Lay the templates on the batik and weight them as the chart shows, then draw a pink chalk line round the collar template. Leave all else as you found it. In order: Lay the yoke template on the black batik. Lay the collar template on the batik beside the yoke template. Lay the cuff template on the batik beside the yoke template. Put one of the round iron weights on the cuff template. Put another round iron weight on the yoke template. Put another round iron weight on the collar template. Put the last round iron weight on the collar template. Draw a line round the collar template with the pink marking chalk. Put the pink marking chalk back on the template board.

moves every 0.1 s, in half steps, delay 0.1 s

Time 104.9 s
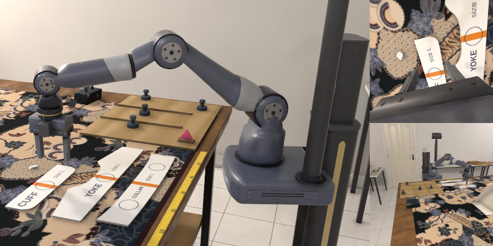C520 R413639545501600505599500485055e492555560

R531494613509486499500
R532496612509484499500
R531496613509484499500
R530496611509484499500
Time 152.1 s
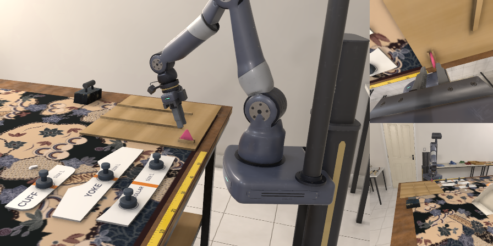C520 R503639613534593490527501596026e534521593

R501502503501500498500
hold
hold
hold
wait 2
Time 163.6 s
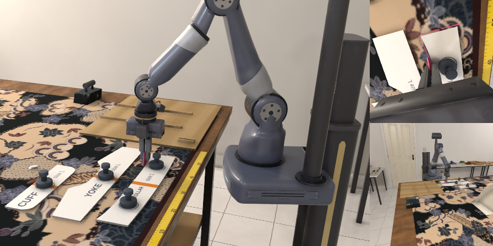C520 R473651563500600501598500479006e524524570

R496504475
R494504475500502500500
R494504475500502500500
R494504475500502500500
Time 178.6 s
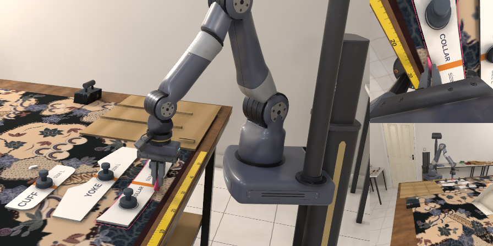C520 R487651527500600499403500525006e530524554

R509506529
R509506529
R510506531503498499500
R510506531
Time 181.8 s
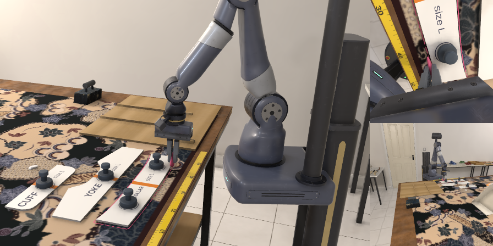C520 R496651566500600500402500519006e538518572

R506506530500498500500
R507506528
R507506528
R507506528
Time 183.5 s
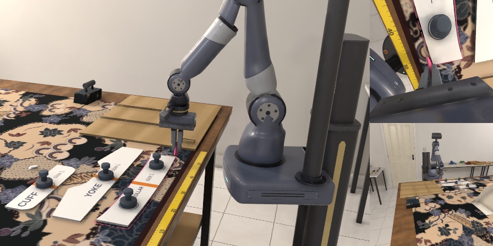C520 R499646580502600502404501528006e545516577

R517476570519588490500
R520490573520592486500
R521498571518594481500
R520500569514594479500
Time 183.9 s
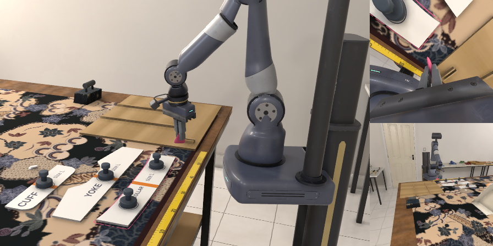C520 R503642597519598510451501587006e543517580

R520500567510594478500
R521504565506592477500
R518512555501582479500
R514518543500566483500
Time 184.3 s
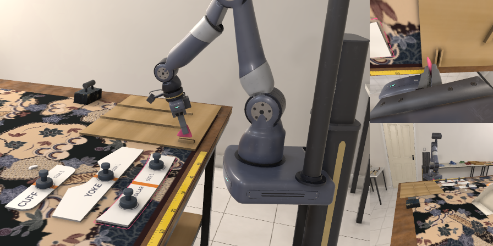C520 R506644609535593497508501600006e533521590

R508522524499538491500
R504522508
R501520498
R501518498
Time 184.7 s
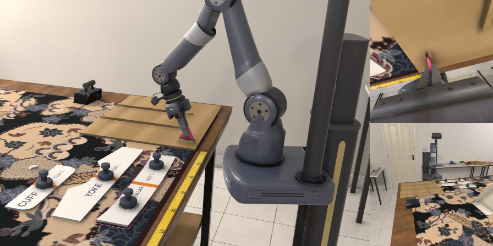C520 R507649612538592490524500597006e528524596

R500510500
R500504500
hold
hold
R500498500500500500516
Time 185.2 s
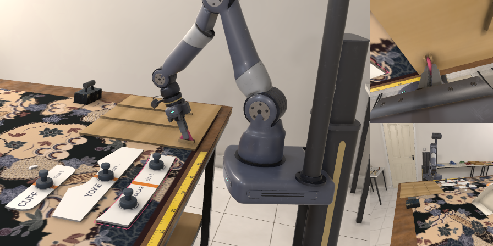C520 R507650612538592490524500597006e527525596

hold
hold
hold
hold
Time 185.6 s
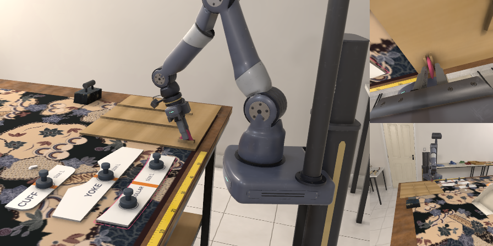C520 R507650612538592490524500597022e527525596

R500498500
R497492501
R493480502
R489466502500500500528
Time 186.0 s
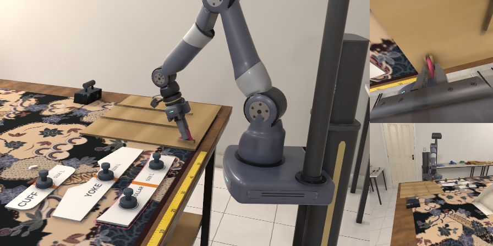C520 R507648612538592490524500597022e528524595

R483448505501500504500
R481430506503500510500
R486416503505500517500
R490412503506500524500
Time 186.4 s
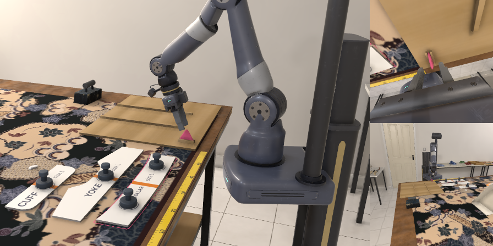C520 R502633613531595492524500597050e539519590

R495430502505500521500
R497452501505500515500
R497476501502500507500
hold
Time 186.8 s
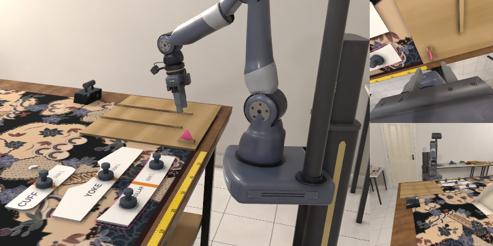C520 R501622613520598495524500597050e551515584

hold
hold
hold
hold
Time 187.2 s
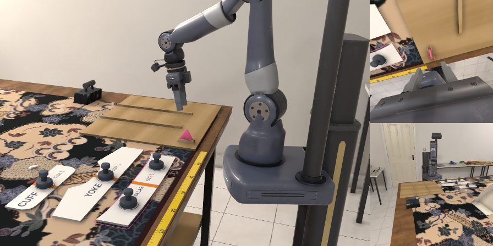C520 R501622613520598495524500597050e551515584

hold
hold
hold
hold
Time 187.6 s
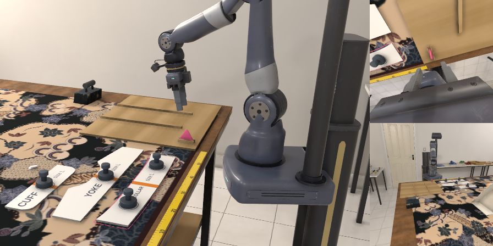C520 R501622613520598495524500597050e551515584

hold
hold
hold
hold
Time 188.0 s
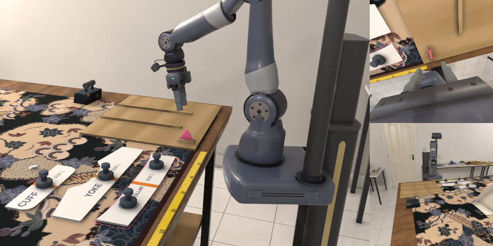C520 R501622613520598495524500597050e551515584

done
